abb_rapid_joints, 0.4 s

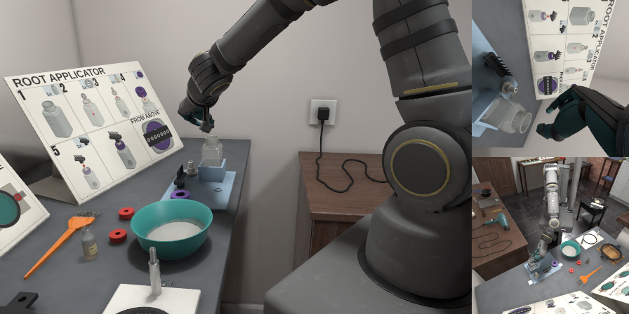R joints 8 17 17 113 -94 32 52, 565 -41 148, 22 -70 -68, 96 29 1, 14, tips 12 21 104, 13 58 105, 6 38 53. Torso joints 530. Base. Camera -40 439 357, 67 -65 -36, -70 -72 0
MoveAbsJ [7.9,16.9,17.3,112.7,-94.4,32.3,51.6], vmax, fine, tool0;
g_MoveTo 14.4;
Set_thumb [12.4,20.7,104.2];
Set_index [12.6,57.5,105.2];
Set_middle [5.6,38.0,52.8];
Set_torso [530.4];
Set_base [0.0,0.0,0.0];

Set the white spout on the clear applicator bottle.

MoveAbsJ [-0.5,35.1,17.9,93.9,-84.9,47.8,53.2], vmax, fine, tool0;
g_MoveTo 16.9;
Set_thumb [12.5,18.2,104.2];
Set_index [12.6,59.8,105.2];
Set_middle [5.6,36.0,61.1];
Set_base [-0.1,0.0,0.0];
